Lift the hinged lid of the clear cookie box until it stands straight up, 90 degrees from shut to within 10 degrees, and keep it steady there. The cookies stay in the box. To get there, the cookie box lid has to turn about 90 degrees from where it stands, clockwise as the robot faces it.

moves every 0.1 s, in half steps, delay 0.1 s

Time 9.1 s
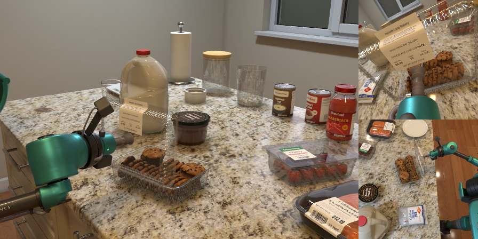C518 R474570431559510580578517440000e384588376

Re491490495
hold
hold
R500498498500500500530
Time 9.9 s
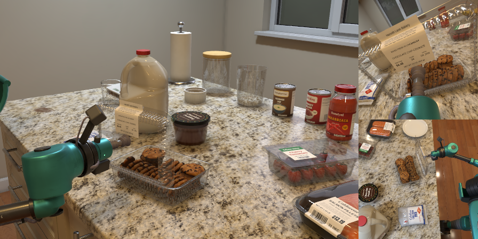C518 R474570430560504580578517440040e380586375

R493500493e491480491
R484500479e474456480
R473498466502498500500e459418468
R468498457e452384462
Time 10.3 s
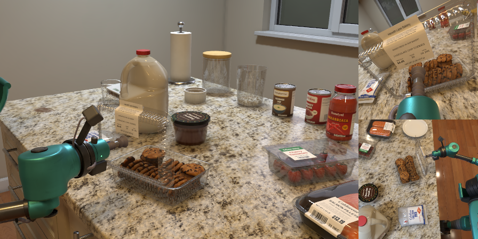C518 R472570428560504580578517440040e378581373

R472500460500500500500e465380471
R479500470e476400482
R489500485e489444493
R497498494e498482498
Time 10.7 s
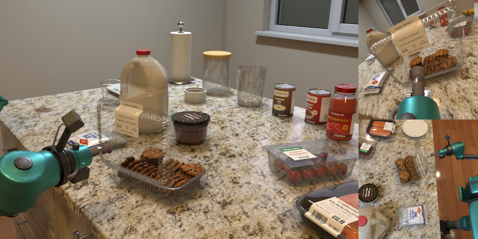C518 R466570420559504580579518441040e370557366

hold
R500500500
hold
hold
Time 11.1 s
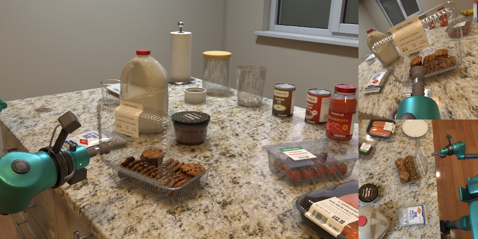C518 R465570419560504580579517441040e370555366

hold
hold
hold
hold
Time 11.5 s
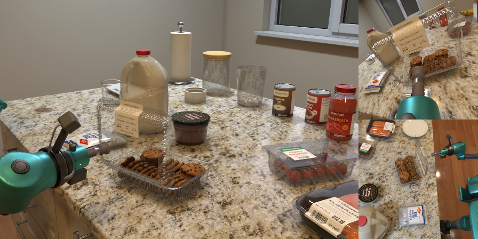C518 R465570419560503580579517441040e370555366

hold
hold
hold
hold
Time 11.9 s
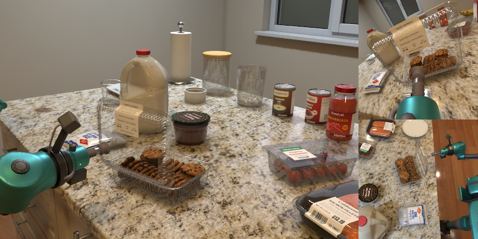C518 R465570419560503580579517441040e370555366

done
